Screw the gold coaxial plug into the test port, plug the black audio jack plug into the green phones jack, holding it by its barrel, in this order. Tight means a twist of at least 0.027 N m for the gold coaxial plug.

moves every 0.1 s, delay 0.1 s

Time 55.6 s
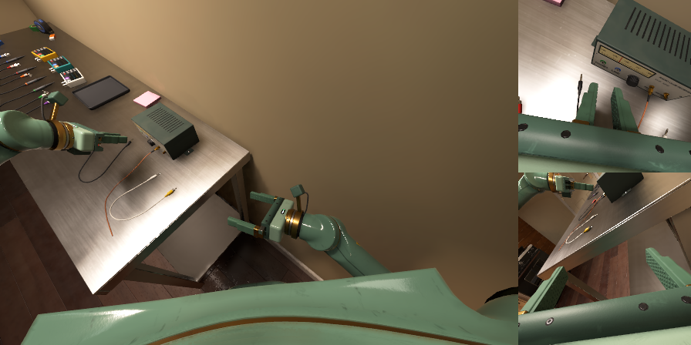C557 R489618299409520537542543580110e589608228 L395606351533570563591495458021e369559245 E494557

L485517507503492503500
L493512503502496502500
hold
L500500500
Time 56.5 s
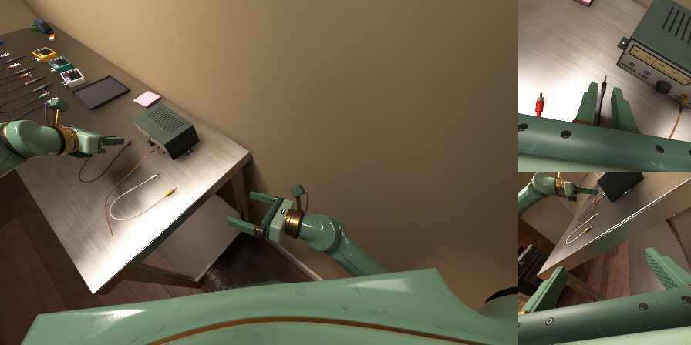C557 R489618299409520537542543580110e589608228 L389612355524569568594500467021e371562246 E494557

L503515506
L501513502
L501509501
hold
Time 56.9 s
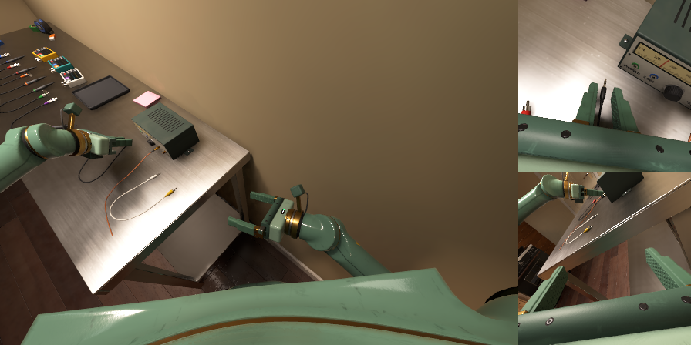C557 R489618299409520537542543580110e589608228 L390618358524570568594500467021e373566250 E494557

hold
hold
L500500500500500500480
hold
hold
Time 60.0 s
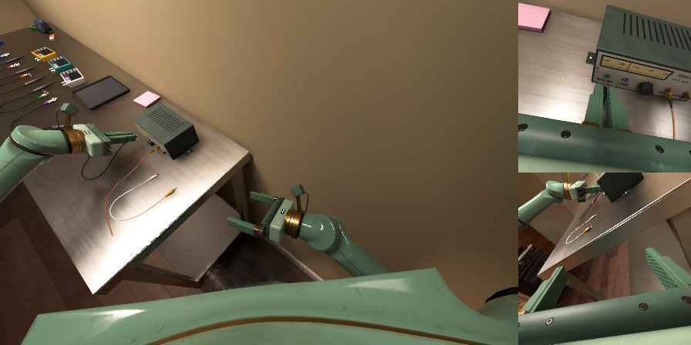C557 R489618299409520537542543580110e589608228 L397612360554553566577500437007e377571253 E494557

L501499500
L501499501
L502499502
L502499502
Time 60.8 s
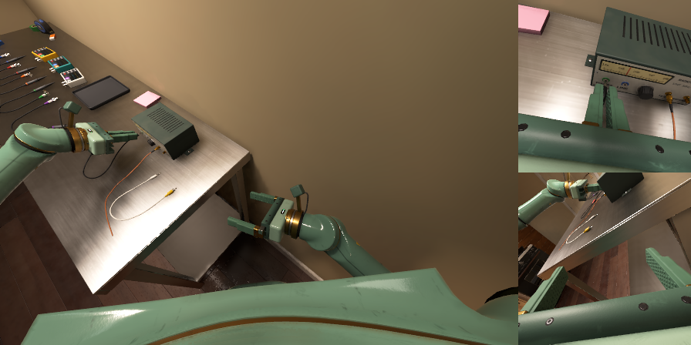C557 R489618299409520537542543580110e589608228 L399612361554553566577500437007e378571254 E494557

hold
L503500503
L504500505
L505500506
L505500506
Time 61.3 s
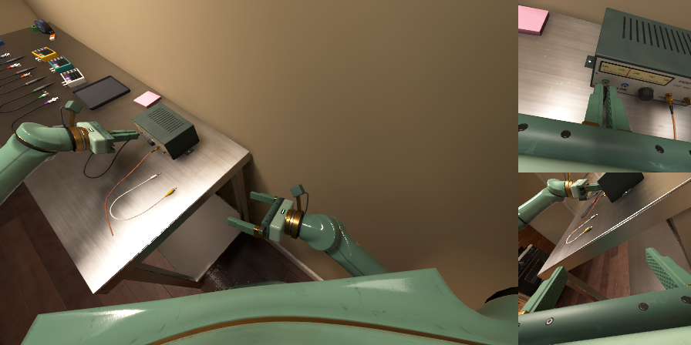C556 R489618299409520537542543580110e589608228 L399612362554553565577500436007e378571255 E494557

L506499506
L507499507
L506499507501500499500
L506500506
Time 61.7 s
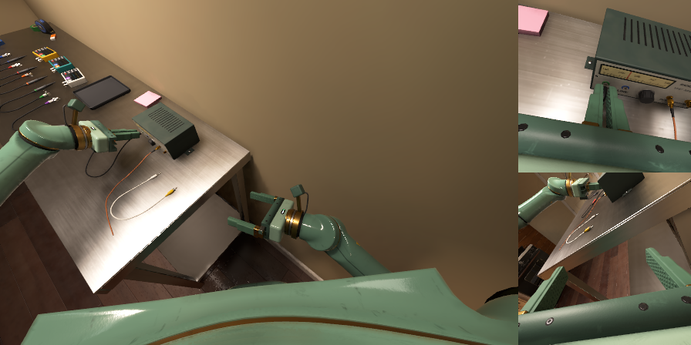C556 R489618299409520537542543580110e589608228 L400612363553554565577500437007e379571256 E494557

L505500504
L503500502
L500499499
L500499498
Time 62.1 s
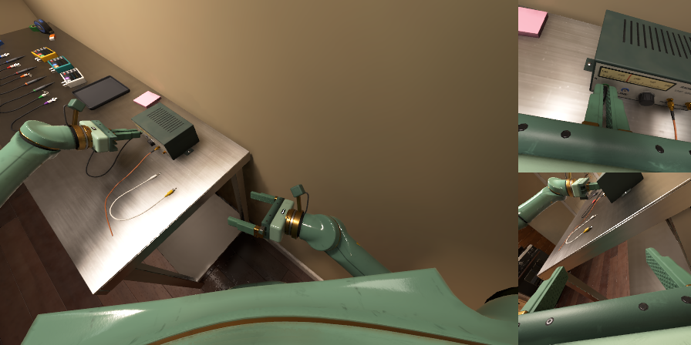C557 R489618299409520537542543580110e589608228 L400612363553554565577500437007e379571256 E494557

hold
L499499498
hold
hold
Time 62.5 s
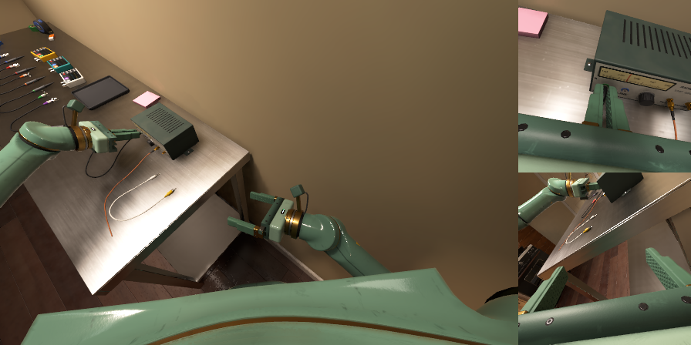C557 R489618299409520536541543580110e589608228 L400612363554553566578500437007e379571255 E494557

L499499498500500500514
hold
hold
hold
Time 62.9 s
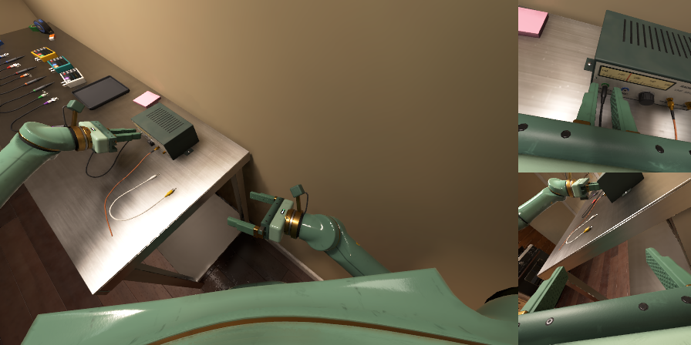C557 R489618299409520536541543580110e589608228 L400612363554553566578500437021e378571255 E494557

L499494498
L494483493
L488473485
L483468479
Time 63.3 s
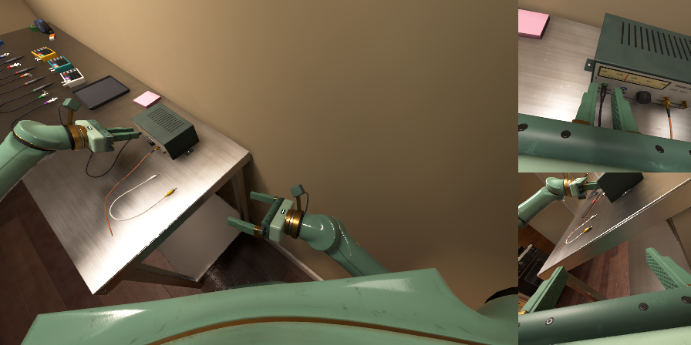C557 R489618299409520537542544580110e589608227 L399609361554553566577500437021e377570253 E494557

L481470477
L482475478
L485480481
L489485485
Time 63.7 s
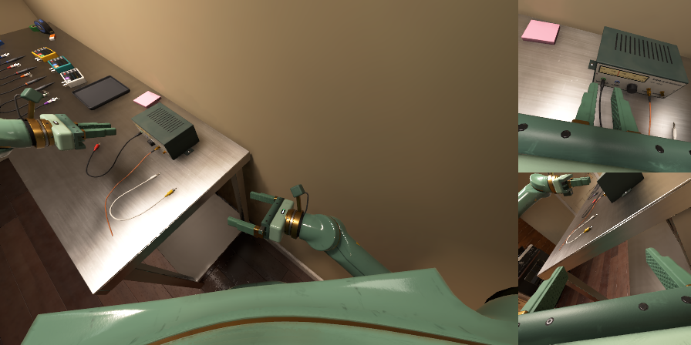C557 R489618299409520537541543580110e589608228 L391597352553553566578500437021e370562244 E494557

L492489490
hold
hold
hold
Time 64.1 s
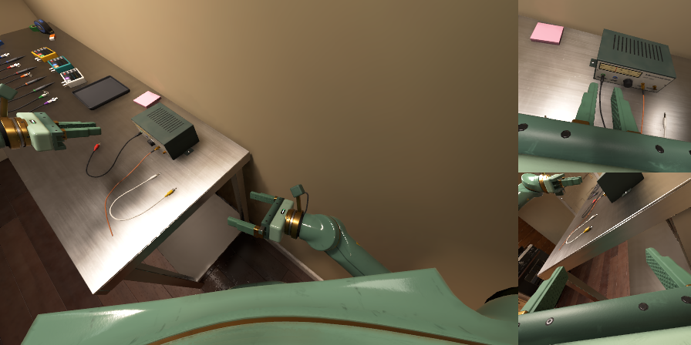C557 R489618299409520537541543580110e589608228 L388593348554553566578500437021e368558240 E494557

hold
hold
hold
hold
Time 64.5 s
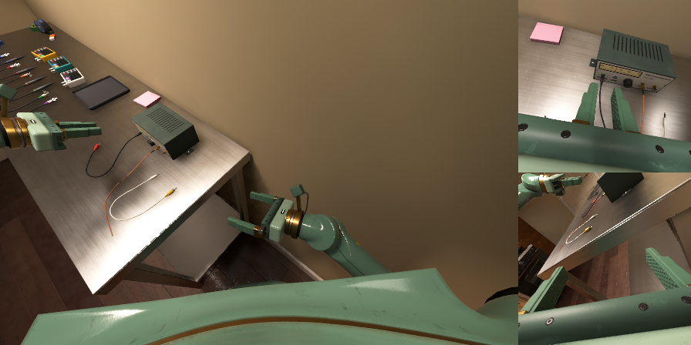C557 R489618299409520537542543580110e589608228 L388593348554553566577500437021e368558240 E494557

hold
hold
hold
hold
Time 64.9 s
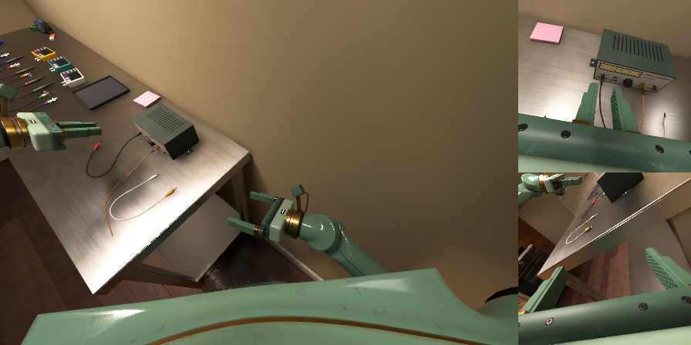C557 R489618299409520537542543580110e589608228 L388593348554553566577500437021e368558240 E494557

done
